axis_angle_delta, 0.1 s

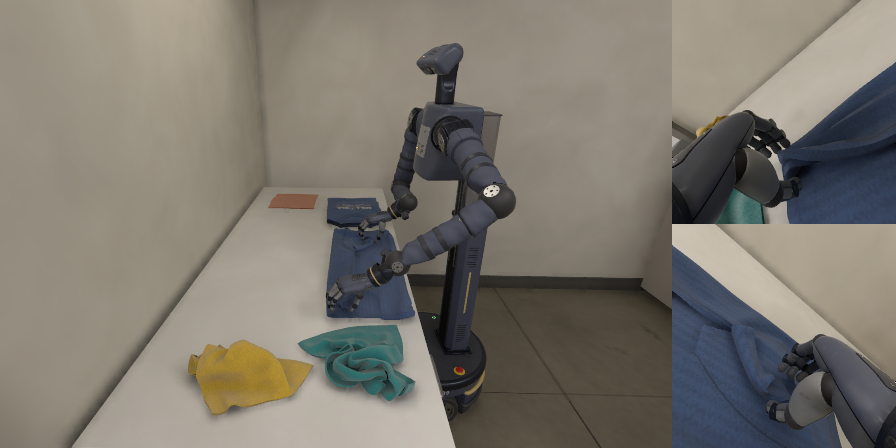R 317 21 836, 28 -3 -96, 95 -9 28, 40, tips 15 19 125, 21 74 125, 4 74 125, -12 75 122, -28 77 109. L 463 499 830, 29 -3 -96, -95 9 -29, 41, tips 15 -18 124, 21 -74 125, 4 -74 125, -13 -75 121, -27 -77 109. Base. Camera 529 1455 1487, -5 -93 -38, -100 5 0

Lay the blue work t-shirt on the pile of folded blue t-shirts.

right position: 0.3 0.2 0.0; rotation: 0.12 0.99 0.01 6.7; gripper: 4.0; thumb: 0.0 0.0 0.0; index: 0.0 0.1 0.0; middle: 0.0 0.0 0.0; little: 0.0 0.0 0.0
left position: 0.1 0.1 0.1; rotation: 0.06 1.00 0.00 7.2; gripper: 4.0; thumb: 0.0 0.0 0.0; index: 0.0 -0.1 0.0; middle: 0.0 0.0 0.0; little: 0.0 0.0 0.0
base: 0.0 0.0 0.0
